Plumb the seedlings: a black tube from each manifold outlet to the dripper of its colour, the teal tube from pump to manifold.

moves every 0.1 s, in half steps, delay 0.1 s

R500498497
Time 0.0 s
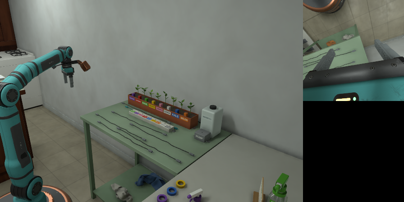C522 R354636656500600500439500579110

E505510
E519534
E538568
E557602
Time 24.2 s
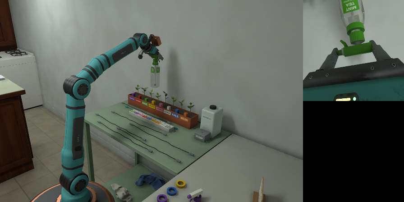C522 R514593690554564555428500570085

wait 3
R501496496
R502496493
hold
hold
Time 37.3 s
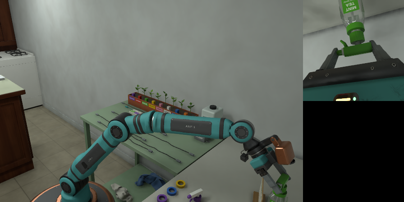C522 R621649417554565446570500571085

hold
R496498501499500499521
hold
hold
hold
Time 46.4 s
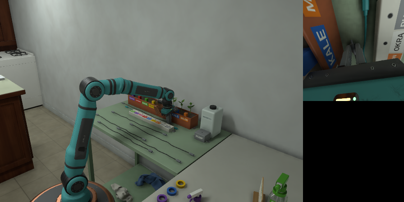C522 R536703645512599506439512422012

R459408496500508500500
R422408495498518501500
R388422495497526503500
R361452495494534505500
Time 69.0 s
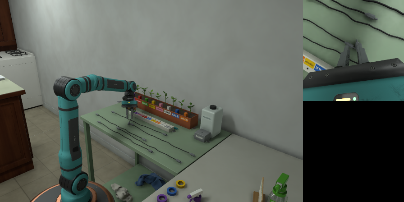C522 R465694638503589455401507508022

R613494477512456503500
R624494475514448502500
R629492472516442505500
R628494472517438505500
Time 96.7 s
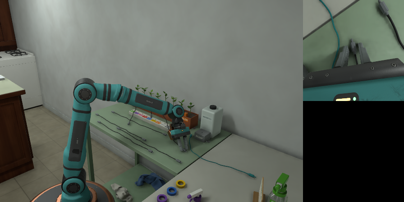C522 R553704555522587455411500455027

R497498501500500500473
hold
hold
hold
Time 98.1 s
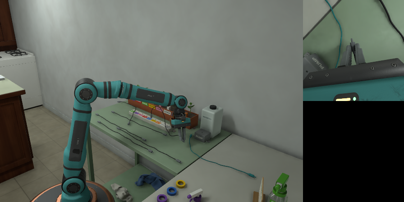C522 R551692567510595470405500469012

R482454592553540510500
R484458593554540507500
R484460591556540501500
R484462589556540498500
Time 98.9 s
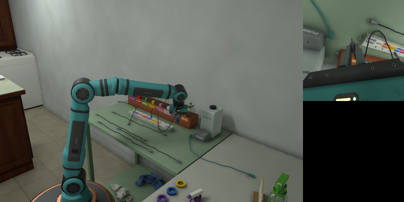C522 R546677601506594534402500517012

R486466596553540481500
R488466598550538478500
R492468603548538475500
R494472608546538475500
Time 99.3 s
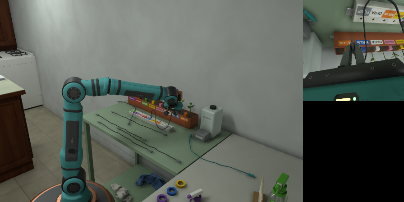C522 R544671618526577558409500541012

R499480602539534475500
R505488590532528479500
R511498570520518484500
R512506551513512491500
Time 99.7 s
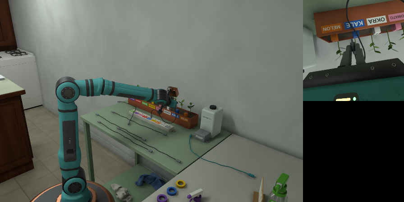C522 R544668637549556567419500559012

R508506527
hold
hold
hold
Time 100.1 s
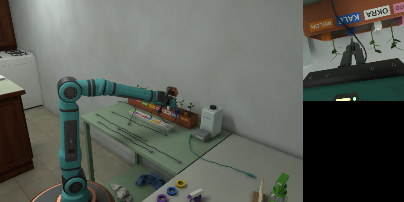C522 R546669643555550567422500563012

hold
hold
hold
R499498498
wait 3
R508504509502500499500
R515512519
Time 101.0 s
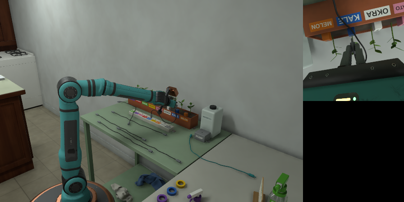C522 R546669643555550567422500563012

R520514528
R519510526
R511502517
R505502509
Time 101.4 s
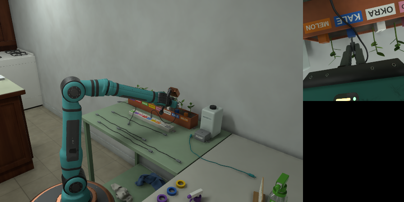C522 R550671647555550567422500563012

R500502503
R498504501
R498510501
R497514500
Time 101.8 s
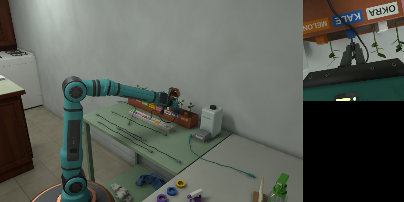C522 R551672648555550567422500563012

R500518500
R500522500498500501500
R501526502497500503500
R501530502495500504500
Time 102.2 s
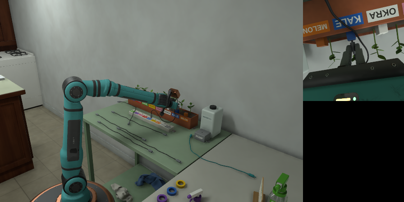C522 R550674648555548568422500563011

hold
hold
hold
R501518502495500504500
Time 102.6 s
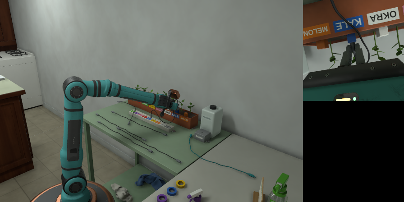C522 R550675649555549568422500563012

hold
hold
R500506500497500503500
R500498500498500501500
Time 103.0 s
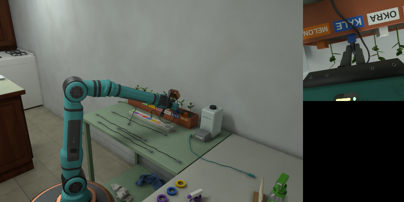C522 R550675649555549568422500563012

R499494498500500500500
hold
hold
hold
R499496498500500500512
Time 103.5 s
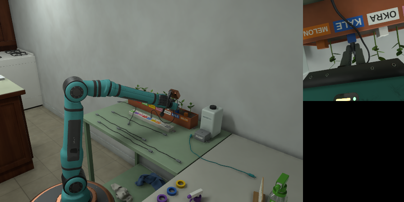C522 R550675649555549568422500563012

hold
R491488489
R481478480
R466462461496498501500
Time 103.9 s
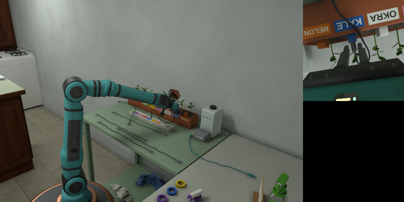C522 R550675648555550568422500563024

R451456452489496506500
R423472459480490516500
R396496472469488525500
R383518486459484529500
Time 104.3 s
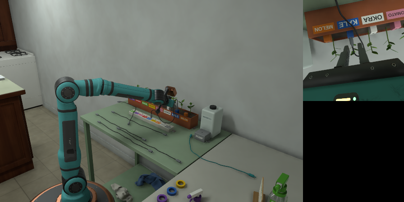C522 R540669640549558565420500560024

R384526493455484530500
R387528496453482530500
R389530499450482530500
R390528498450480529500
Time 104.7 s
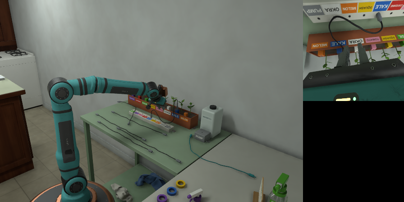C522 R519674639530581550414500552024

R393528500449480527500
R393528499448480526500
R393528500447480524503
R390530501447480525500
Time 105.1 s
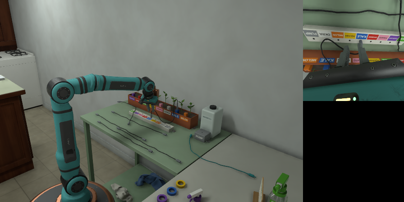C522 R500679639512596524409501541024

R389530500447482523500
R387532502448482520500
R386532501449482518500
R391530501454484515500
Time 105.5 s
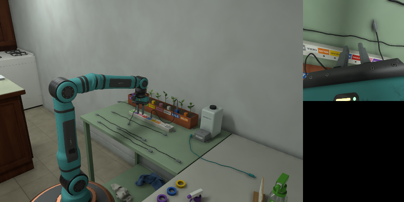C522 R480685638498600492405501530027

R402526500462488512500
R424520502474492509500
R445516502483494506500
R469508499
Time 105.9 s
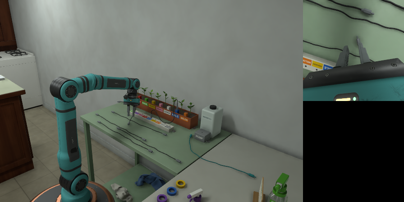C522 R464689639494595470403501523027

R485502499
hold
hold
hold
R500520498498500500500
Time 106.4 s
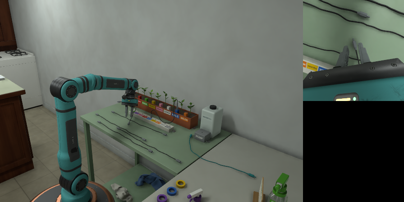C522 R462690639493594468402500522027

R498542498496500501500
R498558498
R498556500
R500544498498500500500
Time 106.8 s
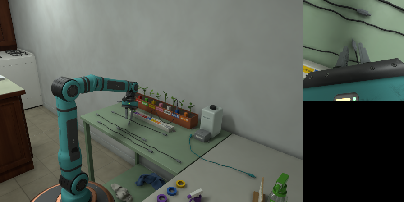C522 R462696639493594466402500522027

R500532498
R500518498
hold
hold
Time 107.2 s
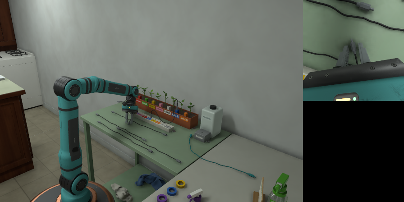C522 R462703639492593465402500522027

hold
R500500498502500500473
hold
hold
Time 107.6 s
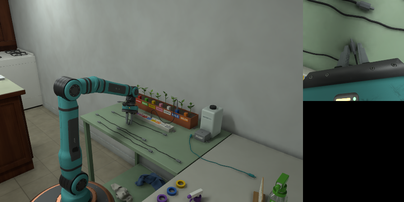C522 R462704639492593465402500522013

hold
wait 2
R502484498502500500500
R507468496506500499500
R523454495520500496500
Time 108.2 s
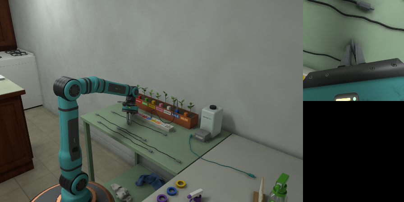C522 R462703639492594466402500522012

R539450491533500492500
R557452487549500489500
R568458484559500487500
R574464483566502485500
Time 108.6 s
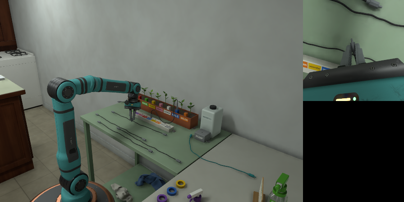C522 R469695638497599487402500522012

R575470485568502483500
R573474485568502482500
R571480486568502482500
R571482488568502482500
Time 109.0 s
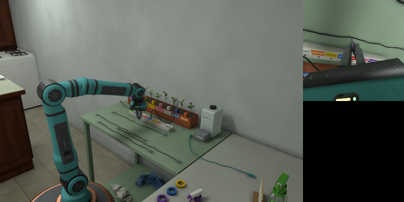C522 R483689635506596529403499523012

R573484489568502482500
R579484494566502483500
R582488497564502483500
R580494508558502484500
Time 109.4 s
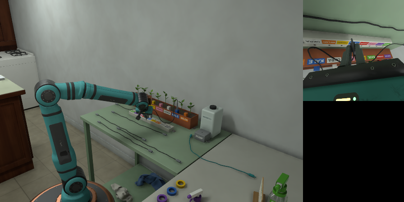C522 R496687634515575565403500523012

R568502517550502486500
R551508525535502492500
R529512528521502495500
R513508519
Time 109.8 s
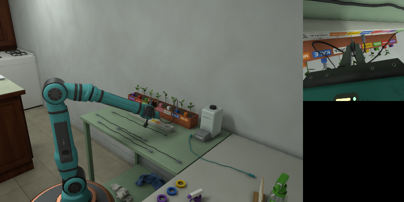C522 R508688637520552583403500524012

hold
hold
hold
hold
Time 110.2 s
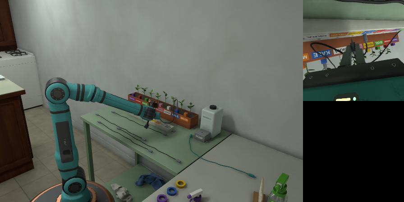C522 R510689639521550584403500524012

R501504512
R502512526502500500500
R505514536
R504510534
R503502522
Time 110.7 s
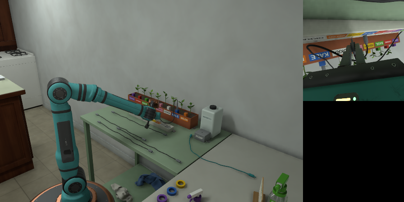C522 R510691643521550584403500524012

R501500512
R499502504
R499506502
R498512500
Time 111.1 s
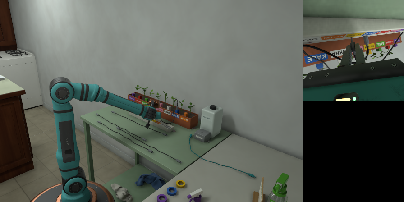C522 R511691646521549584403500524012

R500516500
R498518500
R498522500496500501500
R499524502
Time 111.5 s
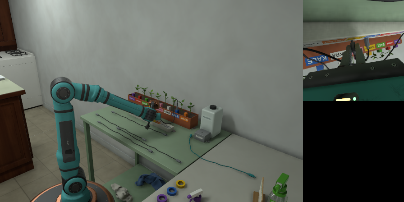C522 R511693646521549585403500525012

R499528502
R499526502495500503500
R499520502
hold
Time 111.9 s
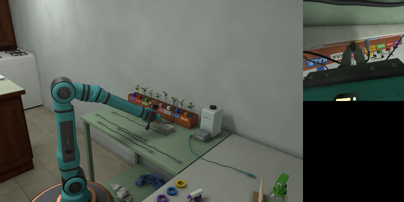C522 R511695646522548585403500525012

hold
R499508502496500501500
R498498500498500500500
R498496500
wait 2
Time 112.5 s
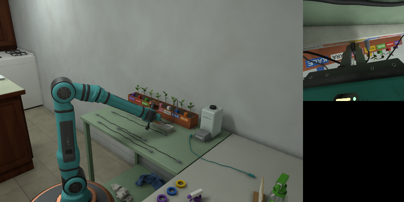C522 R511695646521549584403500525012

R498496500500500500512
R498496499
R495488487
R490478469
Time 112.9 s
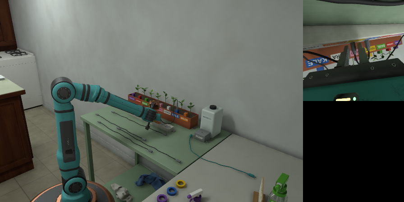C522 R511695646521550584403500525024

R485458448496508501500
R481442433491518504500
R476422417482530509500
R474414414475540514500
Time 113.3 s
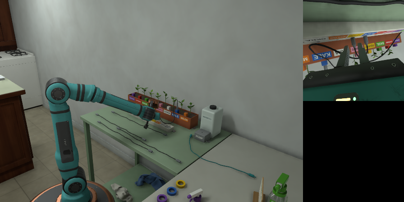C522 R509689638524552582404499529024

R467420442474544516500
R459434476474544515500
R452452511477542516500
R452468536480540517500
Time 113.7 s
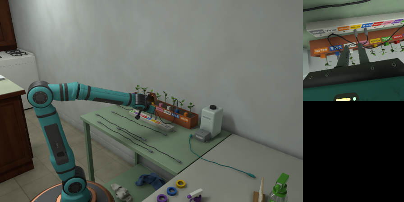C522 R503675627537566565415497552024

R454482552483538517500
R455492565482540519500
R453496570483542523500
R452496576483546526500
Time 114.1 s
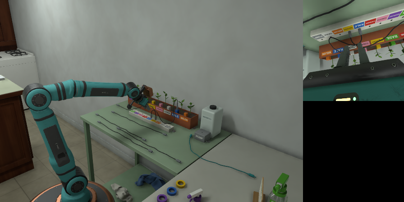C522 R495671635543577546430496572024

R449498582485550530500
R448502588487554535500
R447504592489558538500
R448504593492558539500
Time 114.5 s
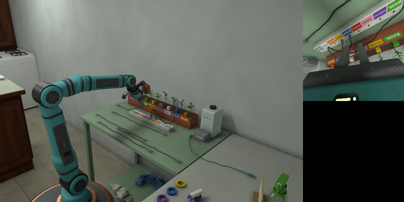C522 R486671650539588525456494590024

R448506594496558539500
R446506595499556541500
R448508595503556541500
R447508597507556541503
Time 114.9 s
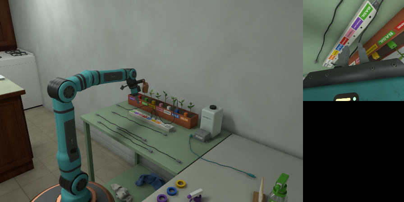C522 R477672667523597510493491599024

R449508597513556540500
R448508599517556540500
R448510600521556538500
R447510601522556537500
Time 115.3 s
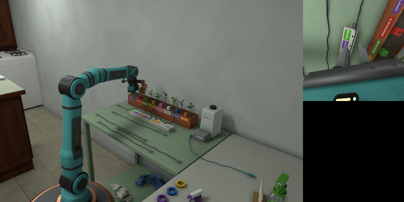C522 R467674686503599512531488594027

R446510606525554533500
R445510611528554530500
R445512615530552526500
R444510614532550523500
